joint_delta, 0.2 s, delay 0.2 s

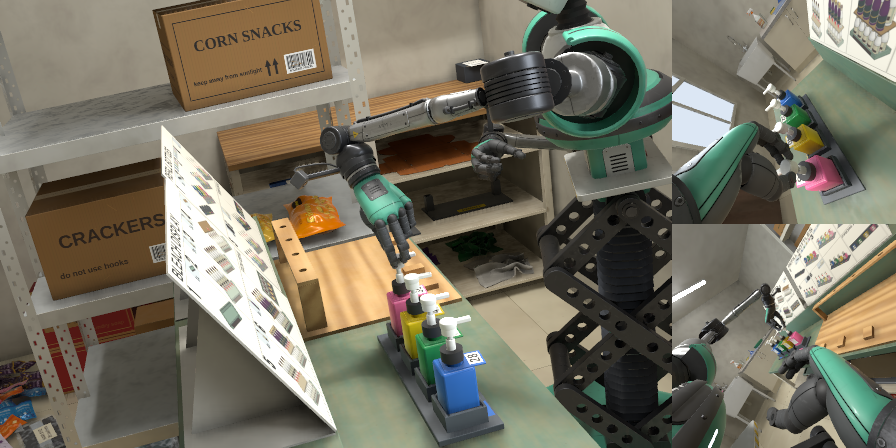R joints -27 12 -2 139 95 -79 14, 197 -5 183, -59 80 -1, 81 59 -1, 51, tips 15 14 124, 24 80 126, 6 80 125, -10 40 66, -21 39 60. L joints 132 64 -135 98 88 -113 139, 402 447 177, -18 -7 -98, 47 -88 -3, 16, tips 15 -30 124, 24 -60 125, 6 -62 125, -10 -43 56, -22 -42 51. Torso joints 256. Base. Camera 200 1676 707, 22 -91 -34, -97 -17 -17

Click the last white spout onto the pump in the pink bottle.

R500500500500500500500499t500500500i500500500m499499500r500500500l500500500 L497503498509487509488485t502474490i498513495m500513494r500500500l501500501 B500500500
